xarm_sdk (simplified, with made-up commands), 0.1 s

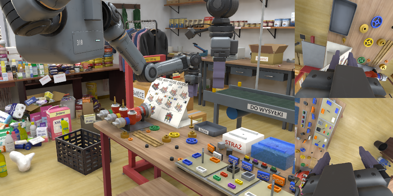R 529 -78 453, 0 0 -100, 0 -100 0, 94. L 375 701 212, 0 0 -100, -54 -84 0, 28. Base. Camera 539 -876 606, -26 93 -25, 96 27 -2
right.set_servo_cartesian([529.0, -77.9, 452.9, 180.0, 0.0, 0.0])
right.set_gripper_position(850)
left.set_servo_cartesian([375.4, 700.5, 211.6, -179.8, 0.1, -32.5])
left.set_gripper_position(255)
base.move(0.0, 0.0, 0.0)

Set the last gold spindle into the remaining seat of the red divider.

right.set_servo_cartesian([529.1, -77.6, 452.9, 180.0, 0.0, 0.0])
left.set_servo_cartesian([375.4, 700.5, 206.6, -179.8, 0.1, -32.5])
base.move(0.0, 0.2, 0.0)
